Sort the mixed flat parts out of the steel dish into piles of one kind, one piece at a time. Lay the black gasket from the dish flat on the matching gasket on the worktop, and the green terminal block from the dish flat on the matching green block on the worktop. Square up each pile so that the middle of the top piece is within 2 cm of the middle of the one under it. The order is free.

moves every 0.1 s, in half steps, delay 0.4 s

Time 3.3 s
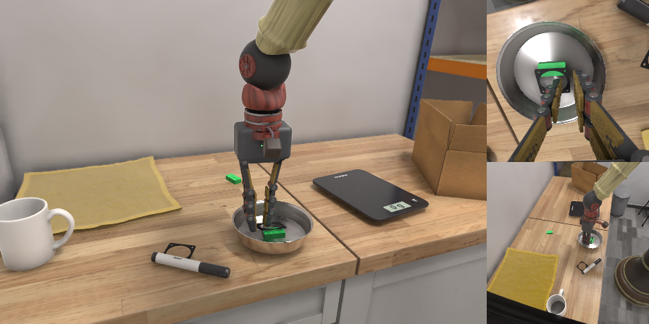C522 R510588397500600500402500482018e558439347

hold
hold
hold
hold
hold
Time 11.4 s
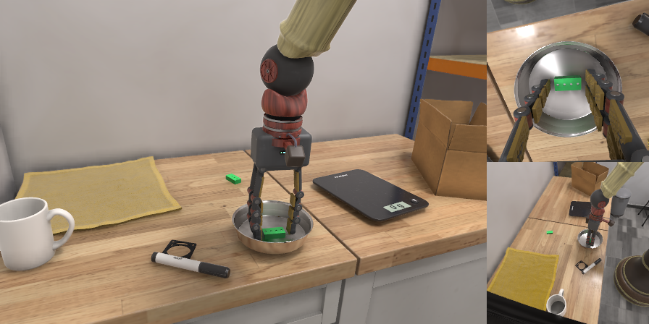C522 R517587393498600500402498480054e562435345

R503496497
hold
hold
hold
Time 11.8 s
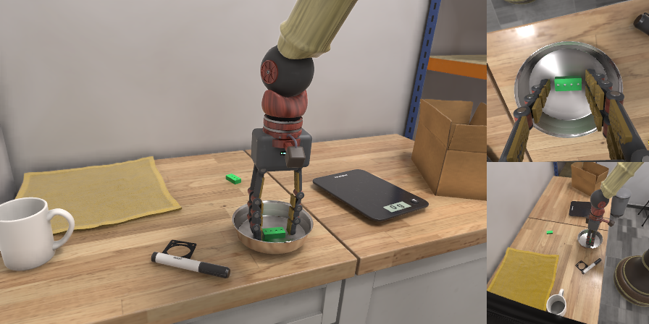C522 R517588393498600500402498480050e562435345

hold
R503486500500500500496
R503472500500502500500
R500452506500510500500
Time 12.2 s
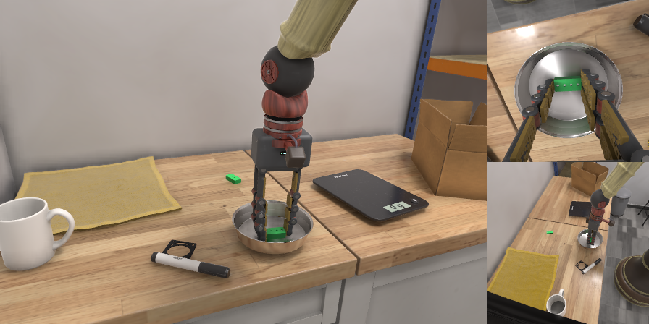C522 R517588393498600500402498480039e562435345

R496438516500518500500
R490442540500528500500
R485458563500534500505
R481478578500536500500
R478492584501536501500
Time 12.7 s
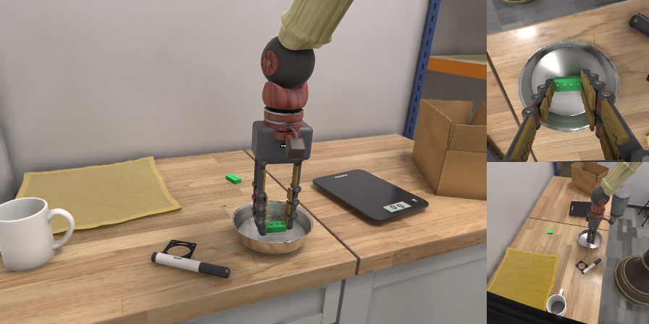C522 R516581394498600500401498484040e564431343

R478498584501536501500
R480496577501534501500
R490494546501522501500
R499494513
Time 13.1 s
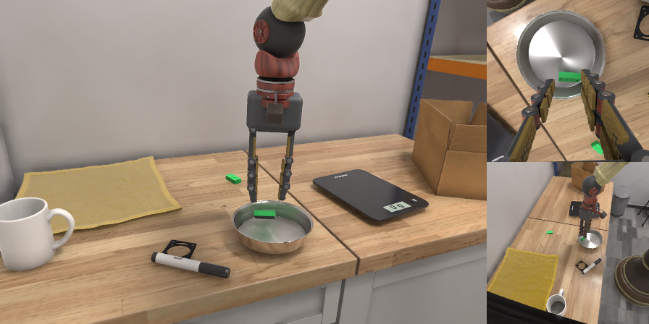C522 R512574408498600500400498509035e563435349

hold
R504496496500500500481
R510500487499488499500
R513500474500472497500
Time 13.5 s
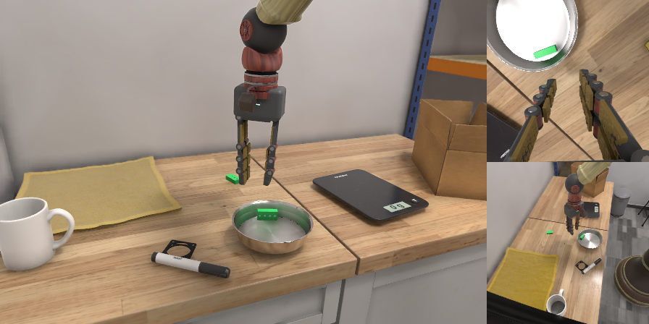C522 R508574421498600500404498529035e562441354

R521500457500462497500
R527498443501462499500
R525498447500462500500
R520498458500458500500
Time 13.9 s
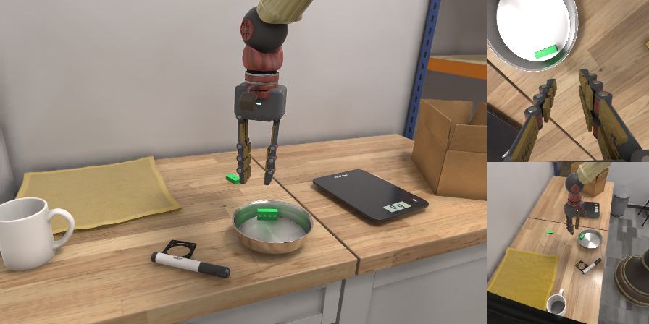C522 R509575419499600500403499523035e562439353

R512498478499440499500
R505498491499418499500
R503498500499402499500
R504498498499392499500
